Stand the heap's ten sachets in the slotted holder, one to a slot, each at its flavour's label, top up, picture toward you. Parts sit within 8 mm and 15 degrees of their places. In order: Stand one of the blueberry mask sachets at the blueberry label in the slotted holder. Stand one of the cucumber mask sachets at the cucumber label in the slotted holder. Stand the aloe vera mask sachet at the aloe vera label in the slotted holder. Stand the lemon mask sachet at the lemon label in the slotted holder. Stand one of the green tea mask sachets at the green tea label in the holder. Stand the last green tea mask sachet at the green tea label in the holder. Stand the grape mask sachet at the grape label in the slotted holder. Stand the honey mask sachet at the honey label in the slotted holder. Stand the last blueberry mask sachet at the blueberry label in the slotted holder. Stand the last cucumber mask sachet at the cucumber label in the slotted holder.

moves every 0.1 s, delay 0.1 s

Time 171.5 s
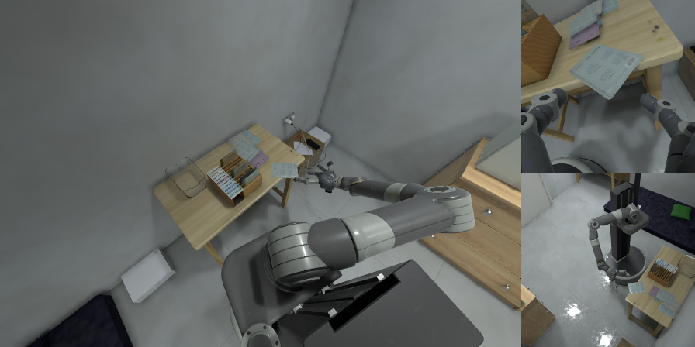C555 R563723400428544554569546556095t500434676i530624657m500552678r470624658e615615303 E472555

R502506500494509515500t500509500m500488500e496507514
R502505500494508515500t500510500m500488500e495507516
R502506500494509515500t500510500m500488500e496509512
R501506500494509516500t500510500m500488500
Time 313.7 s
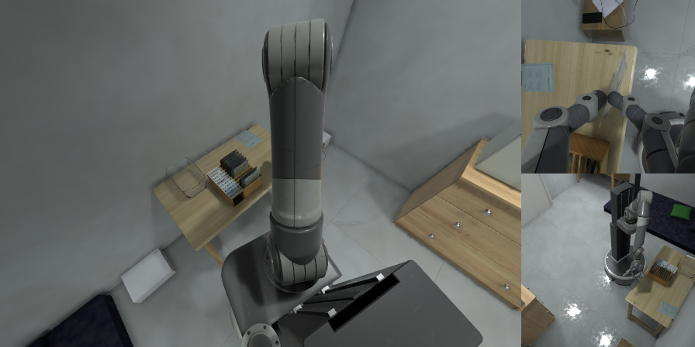C555 R540674421508590542573523436000t500486677i530616664m500509680r470619662e509539328 E472555

R487485501501502490500e460501489
R487485501502502491500
R486486500503502491500
R485486500503501491500
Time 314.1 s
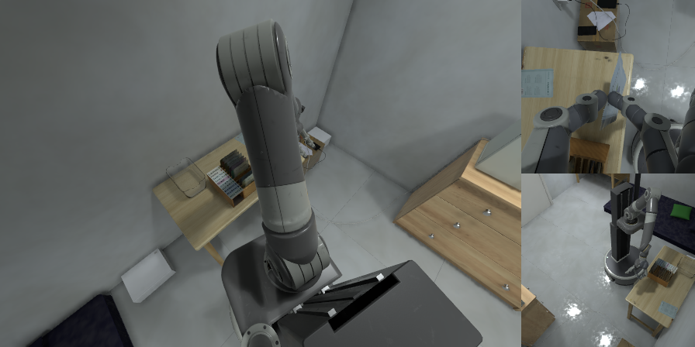C555 R534667421521587544574516434000t500487677i530616664m500509680r470619662e492540322 E472555

R484486500503501491500
R484486500504502491500
R480486499505502491500
R476485499505501491500
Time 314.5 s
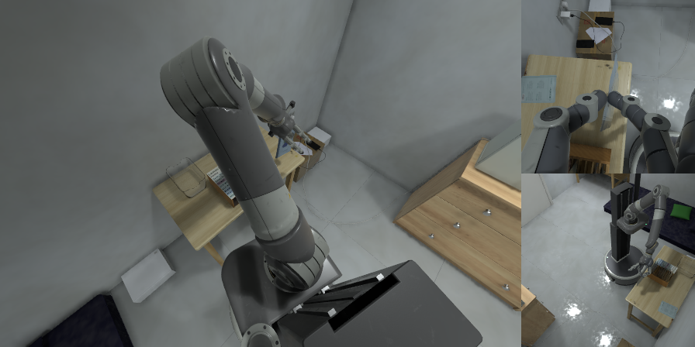C555 R528661421532581549574510434000t500487677i530616664m500509680r470619662e473545313 E472555

R475484499506501490500
R474484499507501490500
R472485498507501490500
R476488498506501492500
